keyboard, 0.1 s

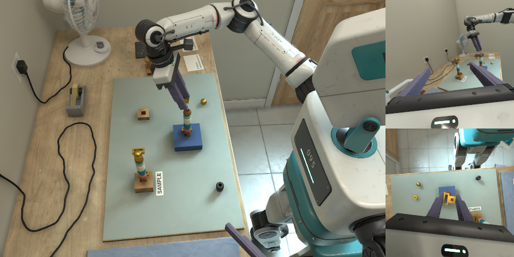R -17 776 695, 34 94 -5, -13 0 -99, 38. L 41 723 217, -64 7 76, 77 6 64, 128. Base. Camera 1015, 1 80 60, 100 -1 0

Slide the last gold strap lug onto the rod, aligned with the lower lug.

R> d3 f2 w3 q4 x10
